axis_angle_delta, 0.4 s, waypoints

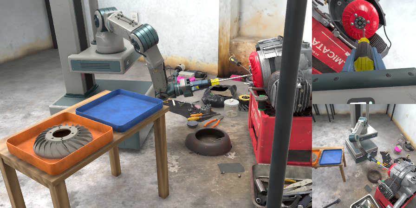R 570 -75 354, 97 14 18, -6 -63 78, 31. Base. Camera 746 -1589 952, -25 87 -42, 97 25 -6

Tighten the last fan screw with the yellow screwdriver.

position: 0.3 -0.1 0.1; rotation: 0.98 -0.21 0.04 0.7; gripper: 2.1
base: 0.0 0.0 0.0
